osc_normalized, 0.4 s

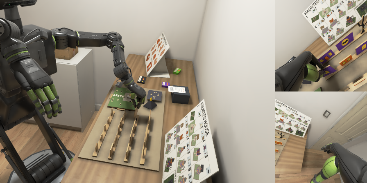R 534 -228 428, 0 0 -100, 100 0 0, 96, tips 15 -12 123, 21 106 124, 4 106 125, -13 107 122, -28 104 102. L 524 320 112, 0 0 -100, -93 -37 0, 0, tips 15 -38 124, 17 -54 126, 6 -44 70, -10 -40 62, -21 -39 56. Base. Camera 1039 -524 806, -45 73 -52, 83 56 7

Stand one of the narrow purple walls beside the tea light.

[-0.003, 0.001, 0.001, 0.000, 0.000, 0.000, -1.00, 0.000, 0.000, 0.000, 0.000, 0.000, 0.000, 0.000, 0.000, 0.000, 0.000, 0.000, 0.000, 0.000, 0.000, 0.000, -0.196, 0.221, 0.199, 0.005, -0.028, -0.437, 1.00, 0.000, 0.000, 0.000, 0.000, 0.000, 0.000, 0.000, 0.000, 0.000, 0.000, 0.000, 0.000, -0.004, -0.006, -0.010, 0.000, 0.000, 0.000]
